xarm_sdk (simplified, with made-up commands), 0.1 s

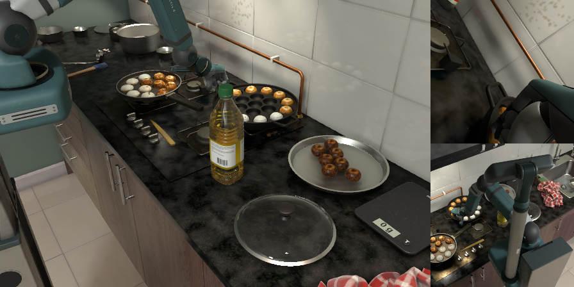R 643 197 79, 24 -7 -97, 86 48 17, 0, tips 21 44 80, 17 47 124, 6 44 74. Base. Camera 95 -955 708, 35 76 -55, 90 -43 -3
arm.set_servo_cartesian([643.1, 197.4, 79.4, 169.9, 10.2, 117.4])
arm.set_gripper_position(0)
arm.move_thumb(21.3, 44.0, 80.2)
arm.move_index(17.3, 47.0, 124.3)
arm.move_middle(6.2, 43.5, 74.4)
base.move(0.0, 0.0, 0.0)

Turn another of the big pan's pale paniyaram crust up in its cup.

arm.set_servo_cartesian([637.8, 188.6, 91.0, 170.0, 10.2, 117.1])
arm.move_thumb(21.4, 44.5, 80.3)
arm.move_index(17.0, 47.7, 124.8)
arm.move_middle(6.1, 43.3, 74.8)
